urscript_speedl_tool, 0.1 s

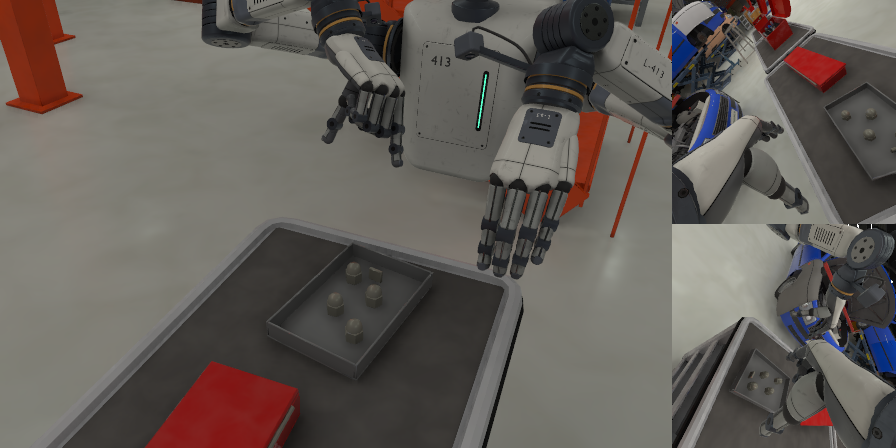R 35 334 684, -20 94 -27, 78 -2 -63, 69, tips 15 -11 123, 15 102 125, 6 44 74, -10 40 66, -21 39 60. L 183 355 515, 0 100 0, 45 0 89, 96, tips 15 12 123, 21 -106 124, 4 -106 125, -13 -107 122, -28 -104 102. Camera 1360, 0 56 83, 100 0 0

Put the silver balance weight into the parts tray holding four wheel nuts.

speedl(in_tool([0.000, -0.002, -0.003, 0.00, 0.00, 0.00]), a=5) # right
rq_move(71) # right
set_thumb([0.000, 0.000, 0.000]) # right
set_index([0.000, 0.000, 0.000]) # right
set_middle([0.000, 0.000, 0.000]) # right
set_ring([0.000, 0.000, 0.000]) # right
set_little([0.000, 0.000, 0.000]) # right
speedl(in_tool([0.000, 0.000, 0.000, 0.00, 0.00, 0.00]), a=5) # left
rq_move(0) # left
set_thumb([0.000, 0.000, 0.000]) # left
set_index([0.000, 0.000, 0.000]) # left
set_middle([0.000, 0.000, 0.000]) # left
set_ring([0.000, 0.000, 0.000]) # left
set_little([0.000, 0.000, 0.000]) # left
